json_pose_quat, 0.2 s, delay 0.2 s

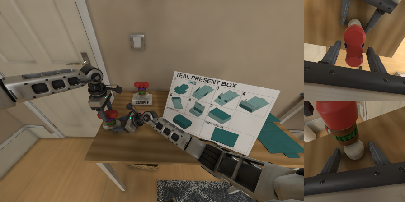R 511 96 18, 34 82 -47, 92 -38 0, 65. L 516 131 110, 0 0 -100, -97 25 0, 60. Base. Camera 124 -17 485, 75 -16 -64, -20 -98 0
{"right": {"position": [0.511, 0.096, 0.018], "rotation": [0.289, -0.712, -0.475, -0.429], "gripper": 0.065}, "left": {"position": [0.516, 0.131, 0.110], "rotation": [0.001, 0.612, -0.791, -0.001], "gripper": 0.060}, "base": [0.000, 0.000, 0.000]}

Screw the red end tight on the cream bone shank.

{"right": {"position": [0.481, 0.020, 0.040]}, "left": {"position": [0.492, 0.135, 0.193], "rotation": [0.000, 0.612, -0.791, 0.000]}}
